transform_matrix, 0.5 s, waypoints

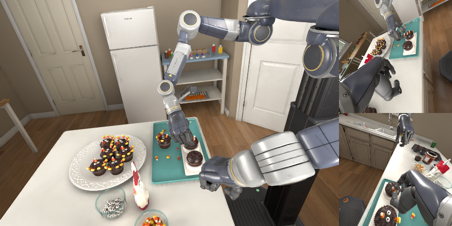R 424 97 95, -37 11 -92, 10 99 8, 1, tips 18 34 106, 18 56 108, 6 43 68, -10 41 61, -21 40 55. L 388 350 148, -1 -1 -100, -58 82 0, 9, tips 17 -30 107, 18 -64 108, 6 -44 74, -10 -40 66, -22 -39 60. Base. Camera 495 651 575, 1 -86 -52, -99 5 -10
right matrix: -0.922 0.101 -0.374 0.424 0.063 0.992 0.112 0.097 0.382 0.080 -0.921 0.095; gripper: 0.001; thumb: 0.018 0.034 0.106; index: 0.018 0.056 0.108; middle: 0.006 0.043 0.068; ring: -0.010 0.041 0.061; little: -0.021 0.040 0.055
left matrix: -0.818 -0.575 -0.005 0.388 -0.575 0.818 -0.007 0.350 0.008 -0.003 -1.000 0.148; gripper: 0.009; thumb: 0.017 -0.030 0.107; index: 0.018 -0.064 0.108; middle: 0.006 -0.044 0.074; ring: -0.010 -0.040 0.066; little: -0.022 -0.039 0.060
base: 0.000 0.000 0.000

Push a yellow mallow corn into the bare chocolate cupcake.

right matrix: -0.836 0.093 -0.540 0.408 0.036 0.993 0.114 0.134 0.547 0.076 -0.834 0.062; gripper: 0.000; thumb: 0.018 0.035 0.105; index: 0.019 0.053 0.107; ring: -0.010 0.041 0.062; little: -0.021 0.041 0.055
left matrix: -0.818 -0.575 -0.006 0.388 -0.575 0.818 -0.007 0.349 0.009 -0.003 -1.000 0.148; gripper: 0.008; thumb: 0.017 -0.030 0.106; middle: 0.006 -0.044 0.075; ring: -0.010 -0.040 0.067; little: -0.021 -0.039 0.060
